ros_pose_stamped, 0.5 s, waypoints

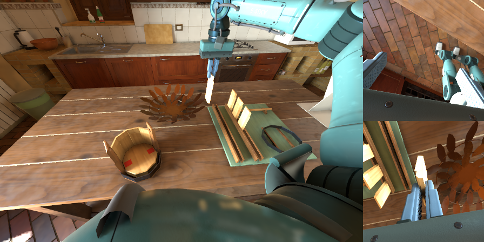R 520 -322 292, 1 -1 -100, 30 96 0, 8. L 341 430 378, 0 1 -100, 1 -100 -1, 110. Base. Head -21 45. Camera 105 -29 509, 66 -26 -70, -36 -93 0
right_pose: {position: {x: 0.5204, y: -0.3216, z: 0.2921}, orientation: {x: 0.150, y: 0.989, z: -0.003, w: 0.005}}
right_gripper: {position: 0.0079}
left_pose: {position: {x: 0.3409, y: 0.4296, z: 0.3785}, orientation: {x: -1.000, y: -0.004, z: 0.001, w: 0.003}}
left_gripper: {position: 0.1100}
base: {forward: 0.0000, left: 0.0000, turn_left: 0.000}
head: {pan: -0.367, tilt: 0.780}

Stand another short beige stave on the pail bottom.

right_pose: {position: {x: 0.4282, y: -0.1467, z: 0.2675}, orientation: {x: 0.175, y: 0.985, z: 0.002, w: -0.001}}
right_gripper: {position: 0.0004}
left_pose: {position: {x: 0.3409, y: 0.4297, z: 0.3785}, orientation: {x: -1.000, y: -0.004, z: 0.001, w: 0.003}}
head: {pan: -0.365, tilt: 0.780}
